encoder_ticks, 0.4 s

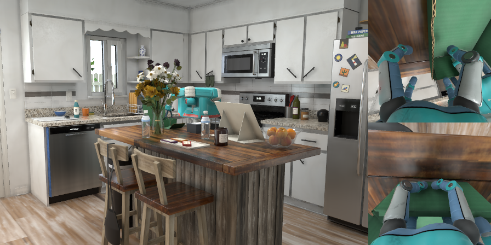R joints 102 40 -108 94 -74 61 111, 468 -135 961, 1 -2 -100, -71 71 -2, 17, tips 0 -15 121, 14 0 121, 0 16 121, -15 0 121. L joints 96 19 -82 102 -101 68 147, 369 -89 1003, 19 -26 -95, 75 66 -3, 88, tips 0 51 123, 50 0 123, 0 -50 123, -54 0 122. Torso joints 490. Base. Camera 2311 2411 1340, -65 -75 -12, -75 66 0
3210,2509,825,3120,1209,2746,3312,17,0,-15,121,14,0,121,0,16,121,-15,0,121,3138,2270,1115,3209,898,2821,3716,88,0,51,123,50,0,123,0,-50,123,-54,0,122,490,0,0,2048

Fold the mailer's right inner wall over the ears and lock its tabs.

3209,2507,826,3114,1212,2749,3307,14,0,-12,120,12,-2,120,-1,16,122,-14,-2,121,3124,2257,1099,3183,912,2825,3695,88,0,51,123,50,0,123,0,-51,123,-38,0,124,489,0,0,2048
